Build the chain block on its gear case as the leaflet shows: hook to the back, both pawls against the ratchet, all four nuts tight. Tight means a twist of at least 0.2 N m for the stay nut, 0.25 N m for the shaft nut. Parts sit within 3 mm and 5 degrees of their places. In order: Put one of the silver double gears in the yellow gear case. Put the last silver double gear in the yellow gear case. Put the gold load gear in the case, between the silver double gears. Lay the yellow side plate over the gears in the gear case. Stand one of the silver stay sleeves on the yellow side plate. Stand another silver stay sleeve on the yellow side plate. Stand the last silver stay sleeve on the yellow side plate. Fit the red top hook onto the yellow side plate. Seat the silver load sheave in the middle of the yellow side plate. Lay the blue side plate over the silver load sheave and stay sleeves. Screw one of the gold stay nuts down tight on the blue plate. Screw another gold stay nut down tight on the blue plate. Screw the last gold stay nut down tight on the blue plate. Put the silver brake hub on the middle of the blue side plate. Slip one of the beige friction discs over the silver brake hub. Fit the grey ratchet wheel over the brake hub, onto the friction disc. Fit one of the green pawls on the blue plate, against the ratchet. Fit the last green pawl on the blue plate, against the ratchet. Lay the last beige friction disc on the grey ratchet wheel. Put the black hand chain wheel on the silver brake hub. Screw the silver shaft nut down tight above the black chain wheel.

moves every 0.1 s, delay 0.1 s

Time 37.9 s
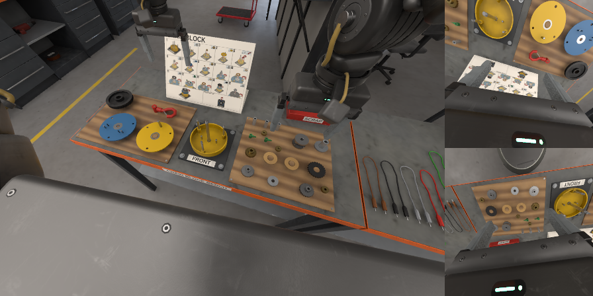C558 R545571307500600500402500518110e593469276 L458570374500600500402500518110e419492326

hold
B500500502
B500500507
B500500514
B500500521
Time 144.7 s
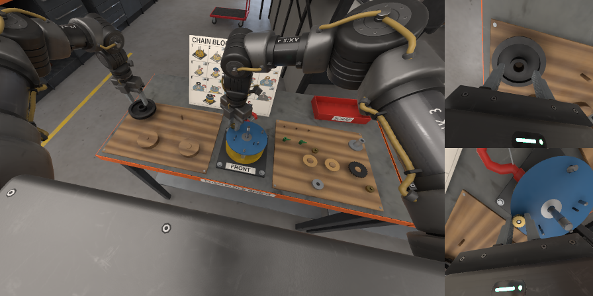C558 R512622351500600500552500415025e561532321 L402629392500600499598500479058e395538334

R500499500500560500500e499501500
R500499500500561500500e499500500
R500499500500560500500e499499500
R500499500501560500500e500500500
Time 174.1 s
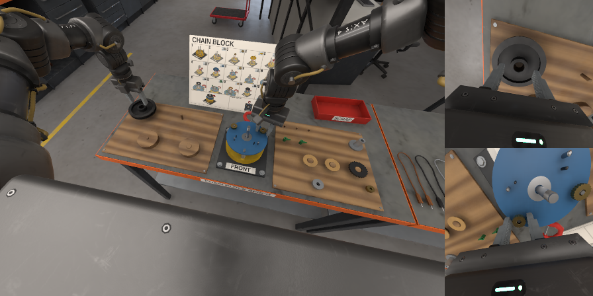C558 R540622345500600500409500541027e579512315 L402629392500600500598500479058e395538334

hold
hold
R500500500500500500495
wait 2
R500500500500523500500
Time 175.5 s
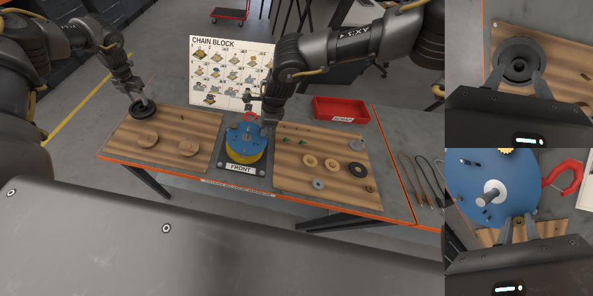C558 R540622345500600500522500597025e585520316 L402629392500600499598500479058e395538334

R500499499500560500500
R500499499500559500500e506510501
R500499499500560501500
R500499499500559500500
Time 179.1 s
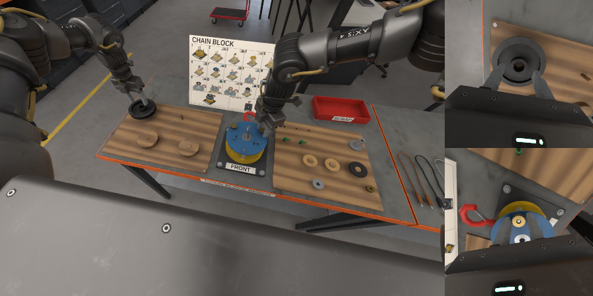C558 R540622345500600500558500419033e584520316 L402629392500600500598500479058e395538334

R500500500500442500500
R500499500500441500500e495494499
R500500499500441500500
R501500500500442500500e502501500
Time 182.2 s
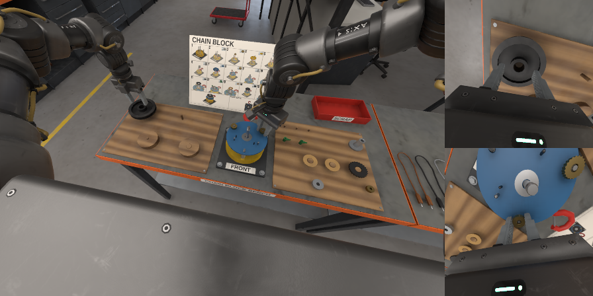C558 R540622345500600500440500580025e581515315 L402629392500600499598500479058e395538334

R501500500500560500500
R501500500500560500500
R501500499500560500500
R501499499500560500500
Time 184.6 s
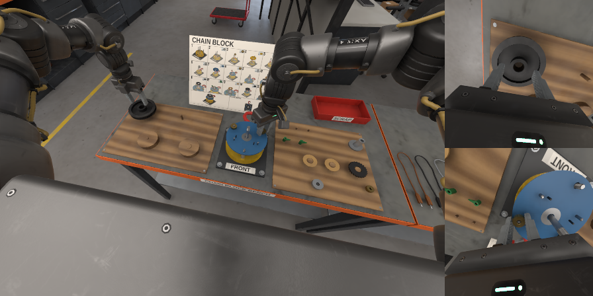C558 R540622345501600500408501461025e589530318 L402629392500600500598500479058e395538334

R500499500500517501500
hold
R500500499500499500500
R500501500500492500500e497496500
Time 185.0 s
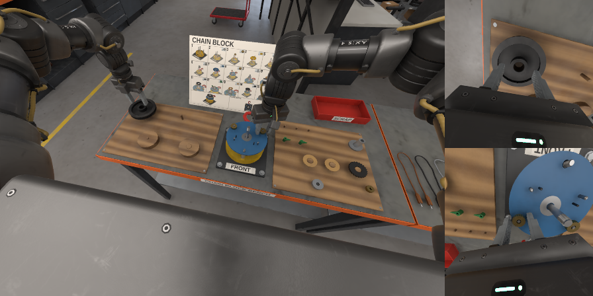C558 R540622345500600500401500484034e590532318 L402629392500600500598500479058e395538334

R500501500500482500500
R500500500500466500500
R500500499500451500500
R500500500500443500500e494487499
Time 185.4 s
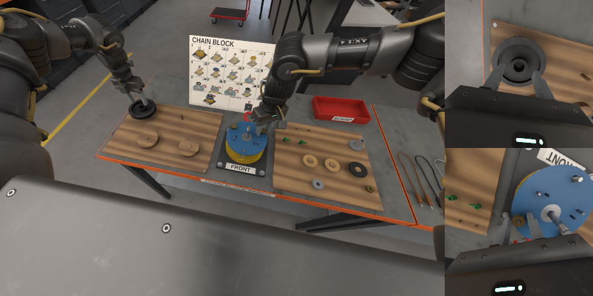C558 R540622345500600500412500453034e590530318 L402629392500600499598500479058e395538334

R500500500500442500500
R500499500501442500500
R500499499501442500500
R500500499500442500500e493486498
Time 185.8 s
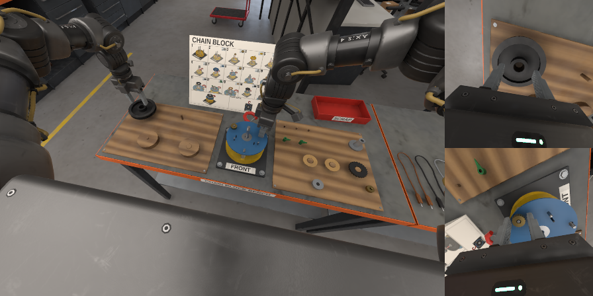C558 R540622345500600501482501402034e588525317 L402629392500600500598500479058e395538334

R500500500500442500500
R501500500500442500500
R500499500500442500500
R500500500500442499500e490487498
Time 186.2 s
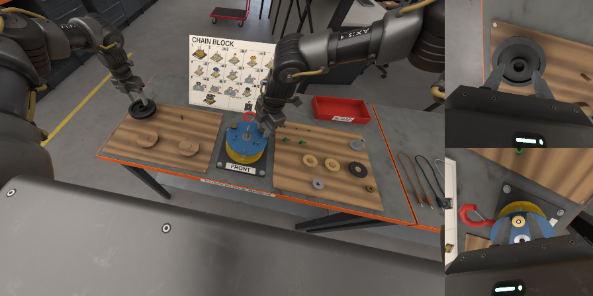C558 R540622345500600500550500413034e585521316 L402629392500600500598500479058e395538334

R500500500500442500500
R500499500500441500500e496493499
R500499500500441500500
R501500500500442500500e501501500
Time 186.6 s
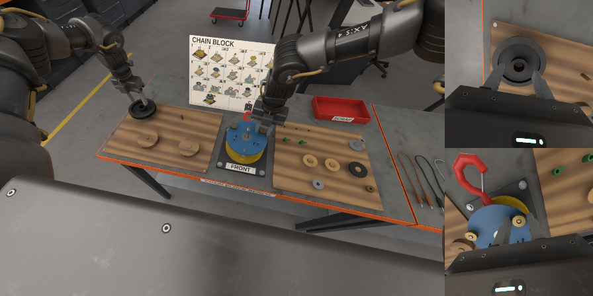C558 R540622345500600500597500476034e582517316 L402629392500600499598500479058e395538334

R501500500500442500500
R500500500500441500500e501501500
R499499500500441500500
R500500499500442500500e502501500
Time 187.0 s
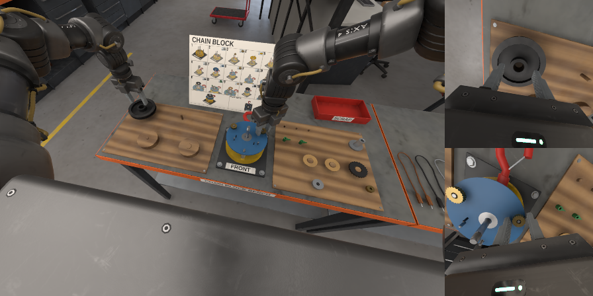C558 R540622345500600500585500553034e582516316 L402629392500600500598500479058e395538334

R501500499500442500500
R501501499500442500500e503502500
R500500500500441500500e501500500
R500500500500441500500e503504501
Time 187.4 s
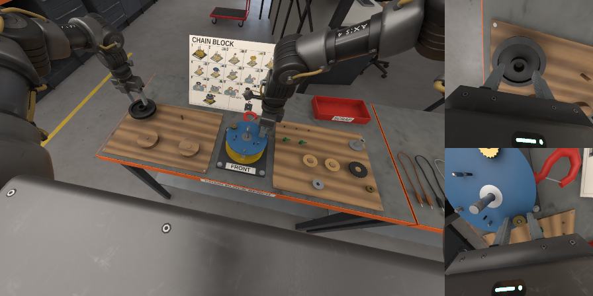C558 R540622345500600500521500598034e582516316 L402629392500600500598500479058e395538334

R500499500500441500500
R500500500500441500500
R500500500500442500500
R500500500500442500500
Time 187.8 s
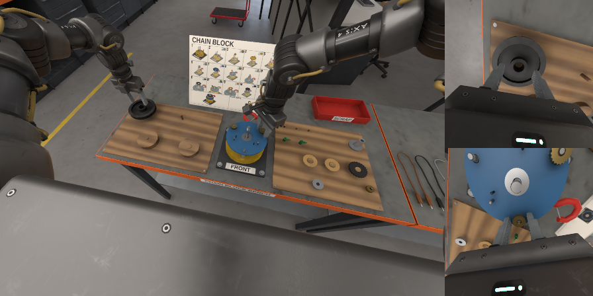C558 R540622345500600500435500576034e580514315 L402629392500600500598500479058e395538334

R500499500500445500487
R500499500500462500500
R500500500500483500500
R500500500500496500500
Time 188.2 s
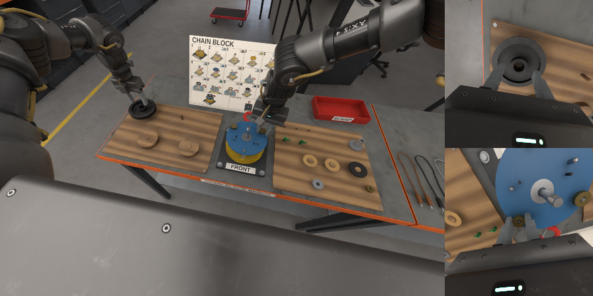C558 R540622345500600500405500533025e578512315 L402629392500600500598500479058e395538334

hold
R500500500500500500495
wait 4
R500500500500523500500
R500500500500546500500
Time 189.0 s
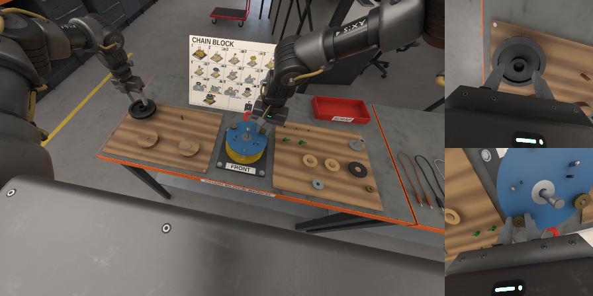C558 R540622345500600500406500534025e578512315 L402629392500600500598500479058e395538334

R500500500500559500500
R501500500500560500500
R501500500500560500500
R501500500500561500500
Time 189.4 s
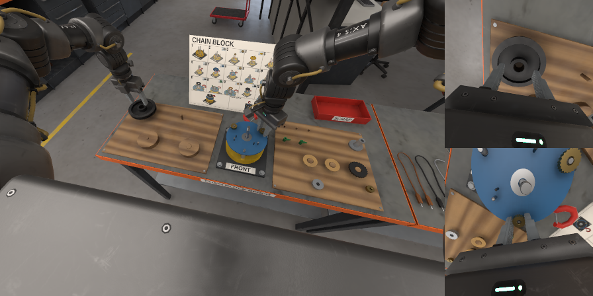C558 R540622345500600500448500585025e581516316 L402629392500600499598500479058e395538334

R501500500500560500500
R501500499500560500500e509510501
R501500499500560500500
R501500499500560500500
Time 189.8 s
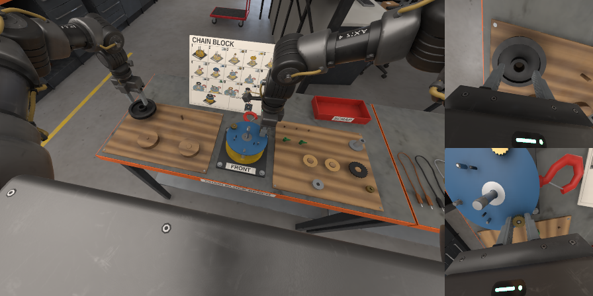C558 R540622345500600500529500596025e585521316 L402629392500600499598500479058e395538334

R501500499500560500500
R500500499500560500500
R500499499500560500500
R500499499500560500500e505510501
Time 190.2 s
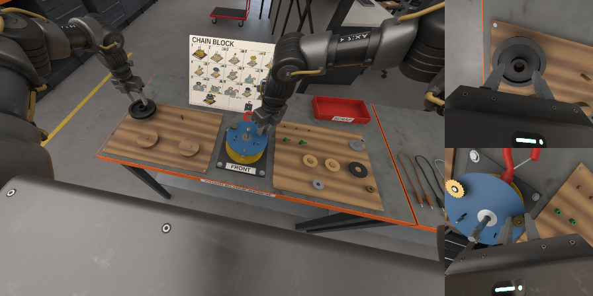C558 R540622345500600500594500534025e588528317 L402629392500600499598500479058e395538334

R500499499500560500500e505506500
R500499499500560500500e500500500
R500499499500560500500
R500499499500560500500e501496499
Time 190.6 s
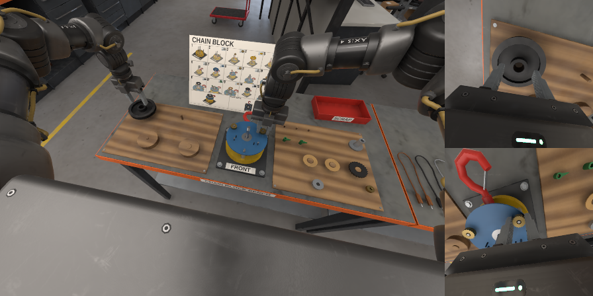C558 R540622345500600500593500464025e589529317 L402629392500600499598500479058e395538334

R500499499500561500500
R500499499500561500500e499498500
R500499499500560500500e499498500
R499499499500560500500e499498500
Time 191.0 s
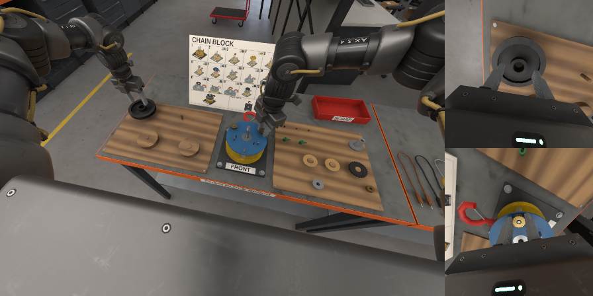C558 R540622345500600500536500407025e589530317 L402629392500600499598500479058e395538334

R499499499501560500500e499499500
R499499499501561500500e501501500
R499499499500561500500e500500500
R499499500500560501500e500501500
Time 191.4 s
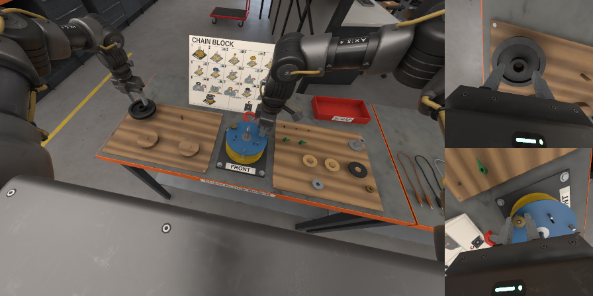C558 R540623345500600500456501410025e589529317 L402629392500600499598500479058e395538334

R500499500500560501500
R500499500500556501510e504507500
R500499500500537500509
R500499500500516500500
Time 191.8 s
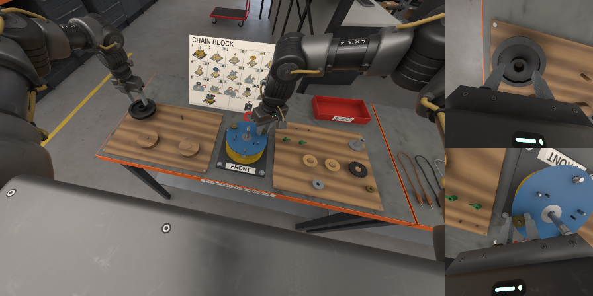C558 R540622345500600500403500477030e590531318 L402629392500600500598500479058e395538334

hold
R500500499500499500500
R500501500500492500500
R500501500500482500500
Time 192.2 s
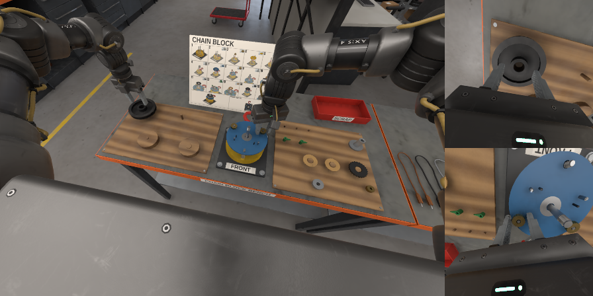C558 R540622345500600500402500482034e590531318 L402629392500600500598500479058e395538334

R500501500500466500500
R500500499500452500500
R501500499500444500500e496488499
R500499500500441500500
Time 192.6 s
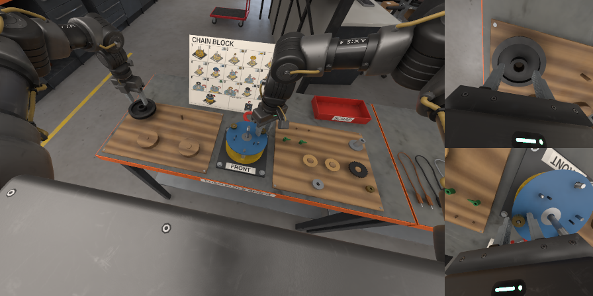C558 R540622345500600500417500445034e589530318 L402629392500600500598500479058e395538334

R500499500500441500500
R500500500500441500500e494487498
R500500500500442500500
R500500499500442500500
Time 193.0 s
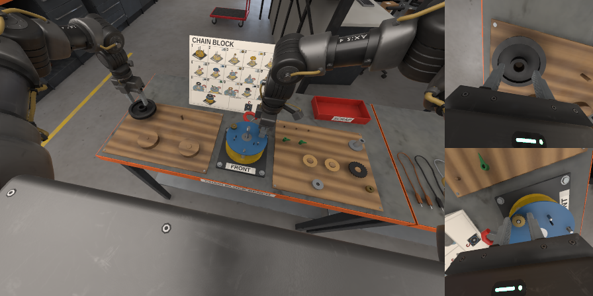C558 R540623345500600500482500402034e587525317 L402629392500600500598500479058e395538334

R500499500500442500500e493487498
R501499500500442500500
R501499500500441500500
R500500500500441500500
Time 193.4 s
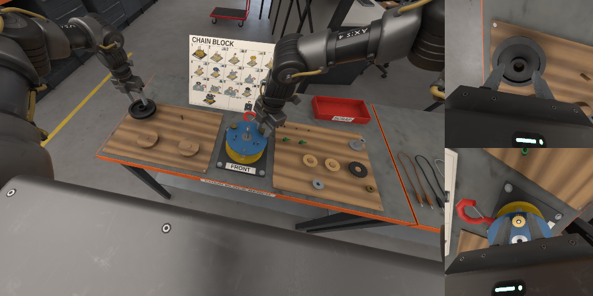C558 R540622345500600500566500425034e584519316 L402629392500600500598500479058e395538334

R500500500500442500500
R500500499500441500500e496494499
R500500500500442500500e502501500
R500500500500441500500
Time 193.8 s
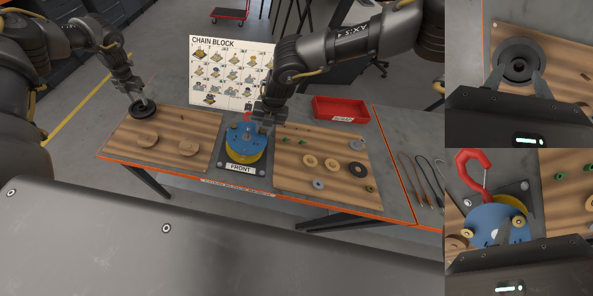C558 R540622345500600500599500486034e582516316 L402629392500600499598500479058e395538334

R500500500500442500500e501500500
R500499500500442500500
R500500499500442500500e502501500
R500500500500441500500e502501500
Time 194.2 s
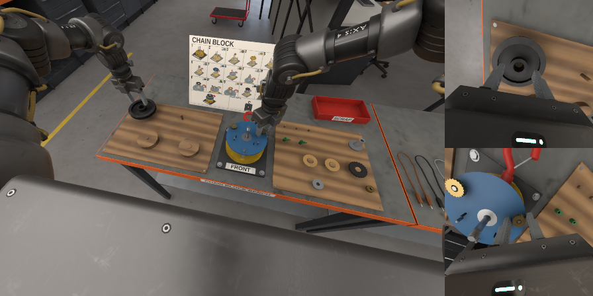C558 R540623345500600500579500562034e582516316 L402629392500600499598500479058e395538334

R501500500500441500500e503502500
R501499500500442500500e500499500
R500500500500442500500e501501500
R500500500500445500481e501501500
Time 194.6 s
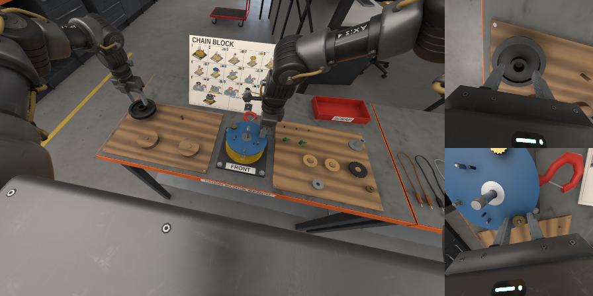C558 R540622345500600500500500600034e582517316 L402629392500600499598500479058e395538334

R500500500500463500500
R500499500500483500500
hold
R500500499
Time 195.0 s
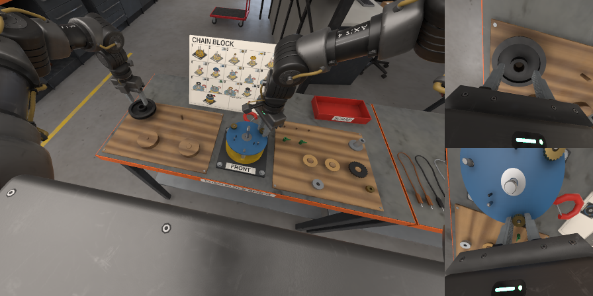C558 R540622345500600500457500590025e582516316 L402629392500600500598500479058e395538334

hold
hold
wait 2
R500500499500523500500
R500500499500546500500
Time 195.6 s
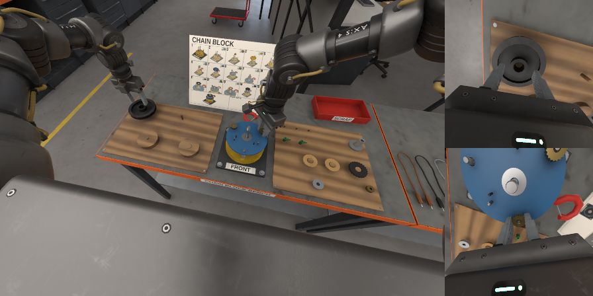C558 R540622345500600500466500594024e582517316 L402629392500600499598500479058e395538334

R500500499500559500500
R500500499500561501500
R500500499500561501500
R500500499500561500500
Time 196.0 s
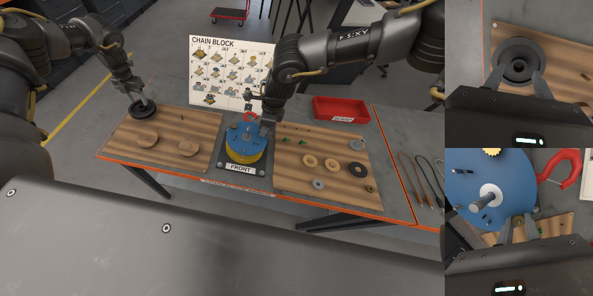C558 R540622345500600500546500589024e586523317 L402629392500600499598500479058e395538334

R500500499500560500500e504512502
R500500500500560500500
R500500500500560500500
R500500500500561500500
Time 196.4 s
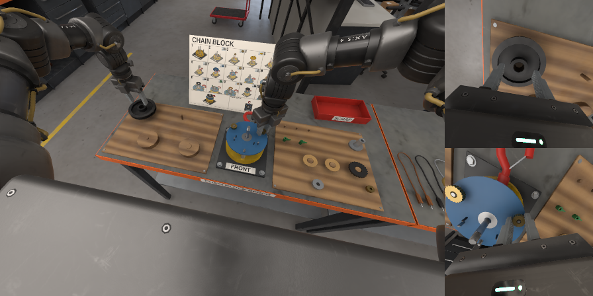C558 R540622345500600500596500526024e588528317 L402629392500600500598500479058e395538334

R500500500500561500500e502507501
R500500500500561500500e500499500
R500500500500561500500
R500499500501560500500e502498499
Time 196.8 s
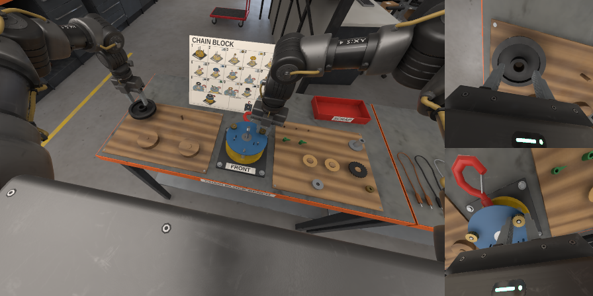C558 R540623345500600500584500446024e589530318 L402629392500600500598500479058e395538334

R500499500501560500500e502498499
R500499499500561500500e499498500
R500500499500561500500e500500500
R500500499500561500500e501500500
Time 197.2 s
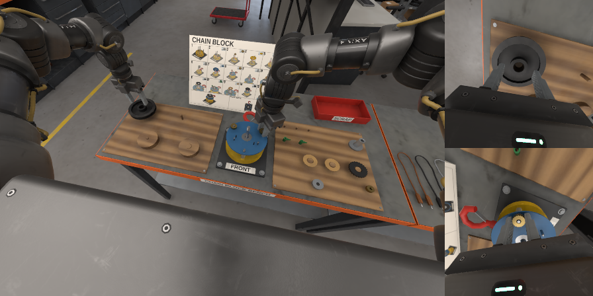C558 R540623345500600500528500404025e589530318 L402629392500600499598500479058e395538334

R501500499500562500500e499499500
R501500499500558501500
R501500499500539501500
hold
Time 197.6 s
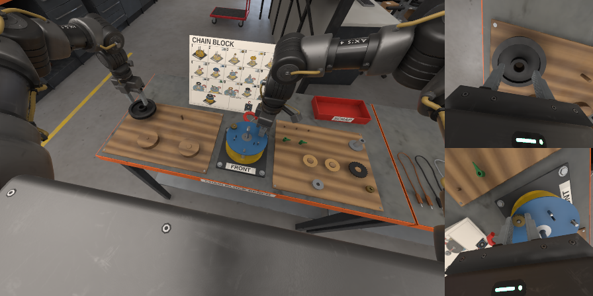C558 R540623345500600501451501413025e589530318 L402629392500600499598500479058e395538334

hold
hold
R500500500500523500500e497495500
R500500500500544500500e497495500
